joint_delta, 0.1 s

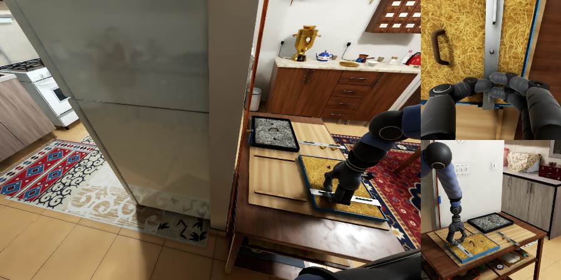R joints 4 119 -35 134 -48 2 -31, 378 -601 45, 0 1 -100, -91 42 0, 0, tips 0 -12 158, 15 9 160, -15 9 159. Torso joints 589. Base. Camera 135 -27 655, 75 -16 -64, -22 -98 -1

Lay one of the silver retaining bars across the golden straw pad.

R499499500500500499500500t500499500i500501500m500501500 B500500500
